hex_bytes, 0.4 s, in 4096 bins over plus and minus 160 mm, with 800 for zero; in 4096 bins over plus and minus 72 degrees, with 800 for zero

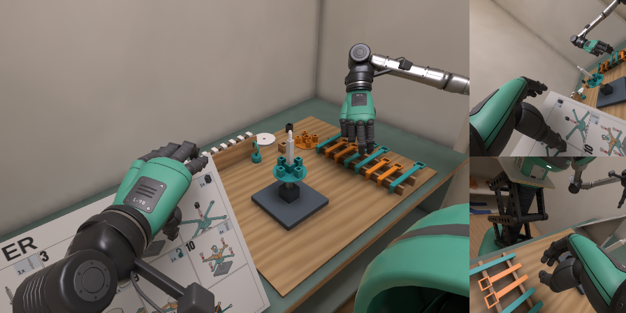R 287 443 631, 11 98 -15, -35 -10 -93, 14, tips 16 33 123, 23 61 125, 6 63 125, -10 40 65, -21 39 59. L -99 298 334, 1 74 67, -38 62 -68, 96, tips 15 12 123, 21 -106 124, 4 -106 125, -13 -107 122, -28 -104 102. Base. Camera 565, -5 57 82, 100 9 0

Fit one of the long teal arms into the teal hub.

AB17E49888557CD474D087F679982C81084681C80082B81C8017F98158057FF814800800800800800800000800800800800800800800800800800800800800800800800800800
